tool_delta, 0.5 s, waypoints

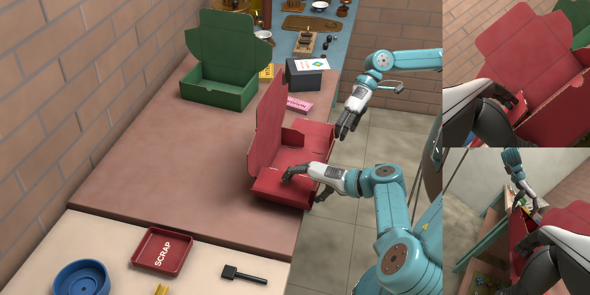R 336 810 1032, -22 96 -16, -62 -27 -74, 72, tips 15 3 124, 21 90 126, 4 90 125. L 168 786 778, -42 86 29, 78 51 -35, 76, tips 16 -2 124, 21 -92 126, 4 -93 125. Base. Camera 849, -3 64 77, 100 5 0

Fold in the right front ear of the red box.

R477570522499501498499t500500500i500500500m500501500 L499510510494500500481t499500500i499505500m500519498 B500500500
